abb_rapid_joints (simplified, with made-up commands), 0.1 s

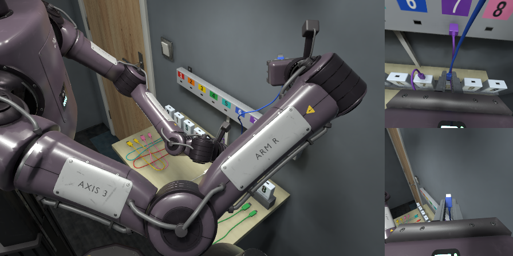R joints 65 30 -32 73 -70 15 42, 650 -46 500, 26 92 -29, 96 -24 10, 15. L joints 44 10 -88 71 36 -78 -111, 605 33 123, 73 34 -59, 41 -91 -1, 11. Torso joints 945. Base. Camera 283 -579 796, 20 75 -63, 97 -25 0
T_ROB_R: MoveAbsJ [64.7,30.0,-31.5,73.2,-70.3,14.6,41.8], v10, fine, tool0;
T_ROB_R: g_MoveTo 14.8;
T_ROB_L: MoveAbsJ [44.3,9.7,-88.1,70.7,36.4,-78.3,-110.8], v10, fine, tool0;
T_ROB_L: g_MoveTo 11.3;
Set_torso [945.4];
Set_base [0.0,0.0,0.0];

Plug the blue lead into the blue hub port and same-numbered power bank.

T_ROB_R: MoveAbsJ [64.8,30.0,-31.6,73.1,-70.3,14.6,41.8], v10, fine, tool0;
T_ROB_R: g_MoveTo 0.3;
T_ROB_L: MoveAbsJ [43.8,9.4,-87.7,70.0,36.1,-77.6,-110.5], v30, fine, tool0;
T_ROB_L: g_MoveTo 0.0;
